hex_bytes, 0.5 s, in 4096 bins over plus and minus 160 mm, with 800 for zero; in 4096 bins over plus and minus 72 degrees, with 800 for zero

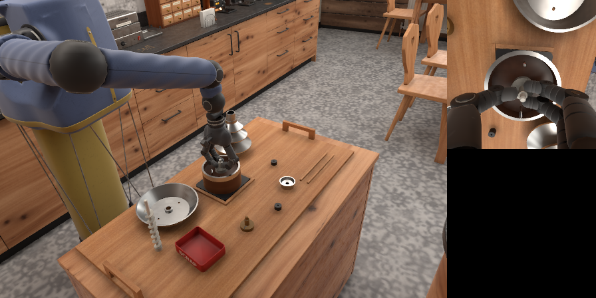R -69 760 1035, 1 100 0, -77 1 64, 7, tips 0 -17 158, 15 13 160, -15 11 160. Base. Camera 863, -4 55 83, 100 8 0

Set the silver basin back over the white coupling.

800800800800800800D9E8007C380180085B7FE8008697FF800800800
